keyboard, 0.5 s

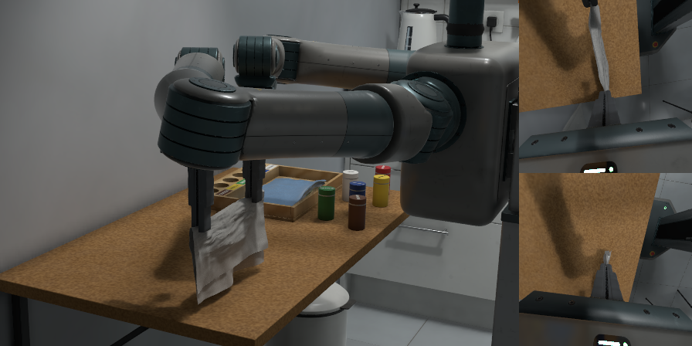R -4 453 1545, 0 100 0, 89 0 -46, 2. L -91 455 1379, 0 100 0, 89 0 -46, 2. Base. Camera 1365, 0 26 97, 100 -1 0

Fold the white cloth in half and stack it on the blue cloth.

R> r21 w68 q1 j1 x2 L> r21 w69 q1 j1
